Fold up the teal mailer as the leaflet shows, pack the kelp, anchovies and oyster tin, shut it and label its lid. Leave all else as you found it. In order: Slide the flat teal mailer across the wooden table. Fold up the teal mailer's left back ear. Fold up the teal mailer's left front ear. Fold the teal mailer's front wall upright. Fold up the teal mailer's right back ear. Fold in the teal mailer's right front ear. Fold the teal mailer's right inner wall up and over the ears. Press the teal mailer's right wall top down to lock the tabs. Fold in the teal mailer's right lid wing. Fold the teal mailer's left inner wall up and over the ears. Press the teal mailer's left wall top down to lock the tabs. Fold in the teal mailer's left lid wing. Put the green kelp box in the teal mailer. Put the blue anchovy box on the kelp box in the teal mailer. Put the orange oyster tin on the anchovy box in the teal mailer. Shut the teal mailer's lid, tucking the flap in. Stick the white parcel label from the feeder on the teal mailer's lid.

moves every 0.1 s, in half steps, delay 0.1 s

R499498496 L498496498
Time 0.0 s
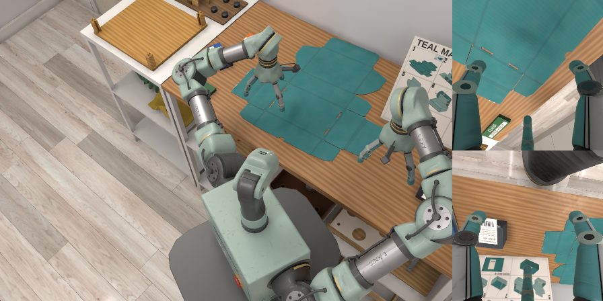C556 R581781422500600500455500589142t500418647i571541647m429541647e586735352 L501808513500600500545500411142t500582647i571459647m429459647e436775508

R499492496 L498492498
R499480496e499484504 L498478498e502480500
R498460498e499466506 L498460498e502462500
R498442498e497448506 L498440498e504444501
R498432498e495440505 L499430496e504438501
R499436496e497442506 L499434496e504440501
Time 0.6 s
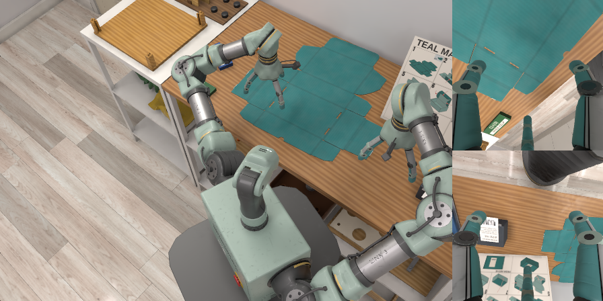C556 R581776422500600500455500589142t500418647i571541647m429541647e586731352 L501803513500600500545500411142t500582647i571459647m429459647e436770508

R499438496e497444506 L498438498e504442501
R498446498e501448504 L498446498e502446500
R498458498e505456505 L498456498e500450500
hold
hold
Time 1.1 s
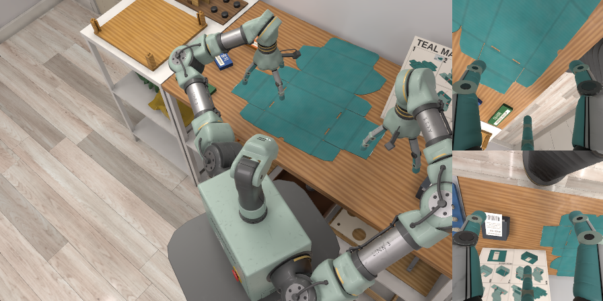C556 R581765422500600500455500589142t500418647i571541647m429541647e585719352 L501792513500600500545500411142t500582647i571459647m429459647e436759508

hold
hold
hold
B498504504
R499496496 B493514513
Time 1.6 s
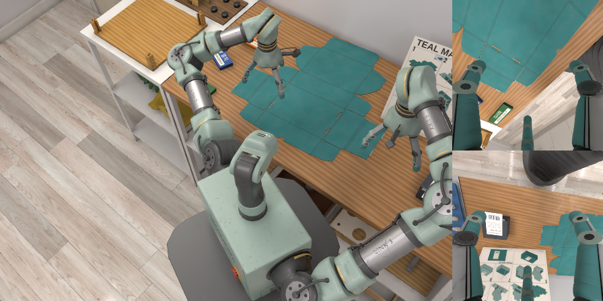C556 R581764422500600500455500589142t500418647i571541647m429541647e586718352 L501791513500600500545500411142t500582647i571459647m429459647e436758508

B487526525
B481536535
B477545543
B473551550
B471555554
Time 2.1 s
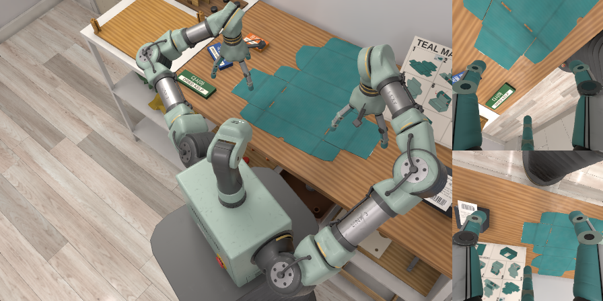C556 R559763444500600500445500584142t500418647i571541647m429541647e574718372 L469791525500600500555500416142t500582647i571459647m429459647e409758512

B470556555
B470555554
B472551550
B476544544
B481536536
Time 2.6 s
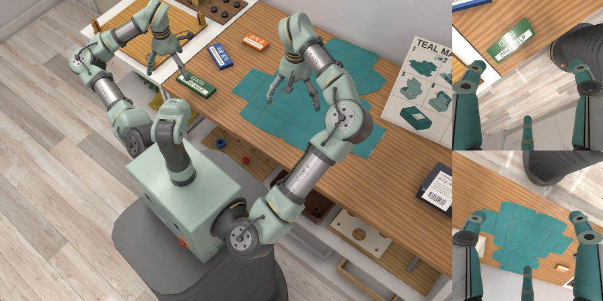C556 R515763474500600499430501572142t500418647i571541647m429541647e545718407 L411791537500600499570499428142t500582647i571459647m429459647e356758513

B487526527
B493515515
hold
hold
hold
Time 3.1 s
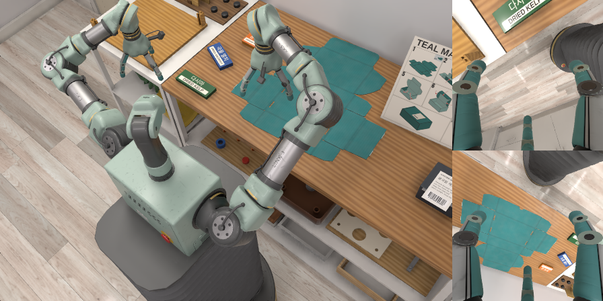C556 R501764483500600500426500567142t500418647i571541647m429541647e531718419 L392791538500600500574500433142t500582647i571459647m429459647e334757510

hold
hold
hold
hold
hold
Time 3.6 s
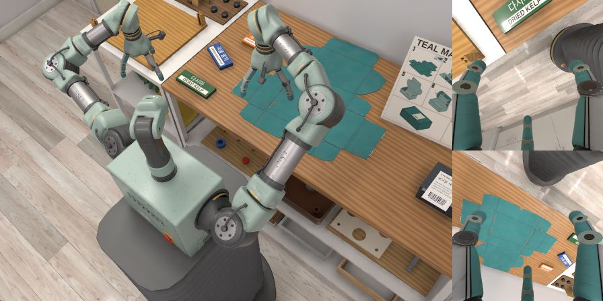C556 R500763483500600500426500567142t500418647i571541647m429541647e530718420 L392791538500600499574499433142t500582647i571459647m429459647e334758510

hold
hold
hold
hold
R516506503500484500500 L533502496500486500500
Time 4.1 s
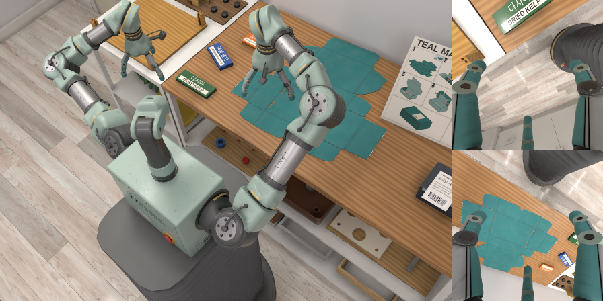C556 R501764483500600500426500567142t500418647i571541647m429541647e530718420 L393791538500600500574500433142t500582647i571459647m429459647e334757510

R533516508500470500500 L571508493500470500500
R548526513500458500500 L603512491500458500500
R554528516500452500500 L616514490500454500500
R554528516500450500500 L620516490500452500500
R552528516500450500500 L618516488500452498500
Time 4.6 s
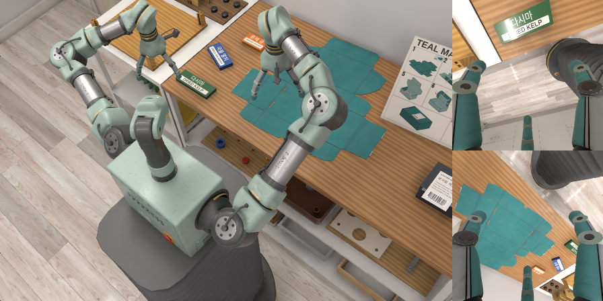C556 R508767485500600499413500549142t500418647i571541647m429541647e532720420 L408793538499600500587500450142t500582647i571459647m429459647e342751515

R550528516502450500500 L616516490500452498500
R552528516502450500500 L616516488500450498500
R552528516502450500500 L618516490500450498500
R554528516500450498500 L618516488500450498500
R554528516500450498500 L618516490500452498500
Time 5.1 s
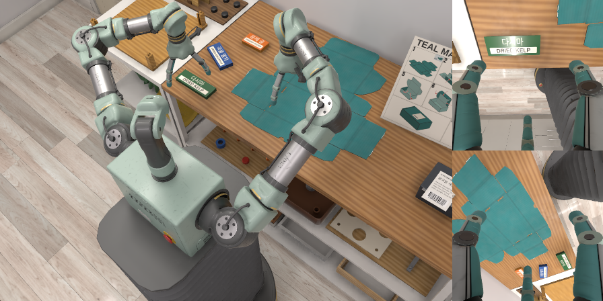C556 R518773489499600500401499517142t500418647i571541647m429541647e534723421 L430797536499600500598500481142t500582647i571459647m429459647e360746523

R552528516500450498500 L618516490500452498500
R550528516500450500500 L616516490500452498500
R552528516500450500500 L616516490500452498500
R552528518500450500500 L616516490500452500500
R552528516502450500500 L618516490502450500500
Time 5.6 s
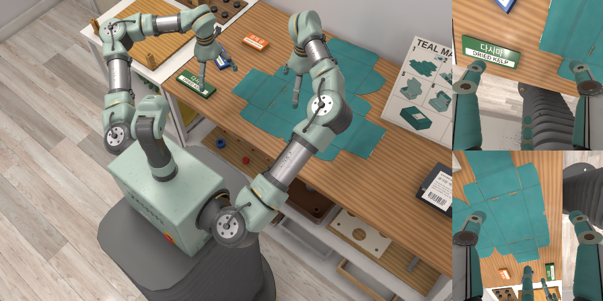C556 R528779493500600499401500483142t500418647i571541647m429541647e535727423 L453800535500600499599500513142t500582647i571459647m429459647e381745529

R552530516502450500500 L618516490502452500500
R552532516502452500500 L618518490502452498500
R552544516500454498500 L614522491500454498500
R548558517500458498500 L611528493500456498500
R546576517500462498500 L607536496500458500500
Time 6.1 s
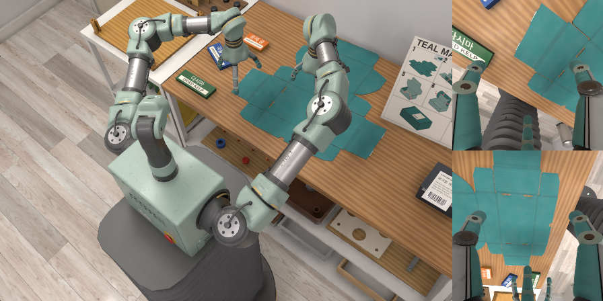C556 R538786497500600500412500452142t500418647i571541647m429541647e535732426 L476804534500600500590500544142t500582647i571459647m429459647e404747529

R543590518500464500500 L604546500500462500500
R541600518500466500500 L602552501502464500500
R541606518500468500500 L599556503502466498500
R539608518502470500500 L597558502502466498500
R540608516502470500500 L595558502500468498500
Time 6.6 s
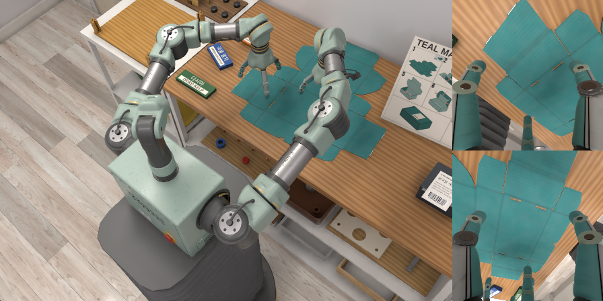C556 R547805501500600499426499433142t500418647i571541647m429541647e536744431 L497814534499600500575501566142t500582647i571459647m429459647e425753526

R538606515502472498500 L589558503500470498500
R534600515500474498500 L581556503500472498500
R525586509500480498500 L561554501502478498500
R515570505500486498500 L541548500502484500500
R506544499 L520534500
